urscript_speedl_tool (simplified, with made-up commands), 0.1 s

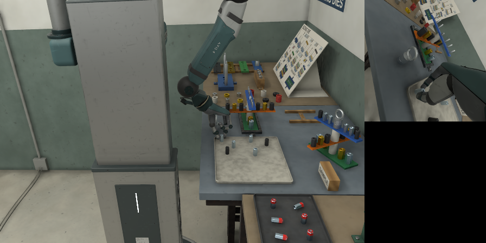R 122 630 1102, 11 97 -24, 92 0 40, 3, tips 15 33 125, 16 58 126, 7 44 74. Base. Camera 662, -2 46 89, 100 4 0

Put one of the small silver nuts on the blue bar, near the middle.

speedl(in_tool([0.000, 0.000, 0.000, 0.00, 0.00, 0.00]), a=5)
rq_move(255)
set_thumb([0.000, 0.030, -0.021])
set_index([0.002, -0.030, -0.016])
set_middle([0.000, 0.000, -0.010])
set_base([0.000, 0.000, 0.00])
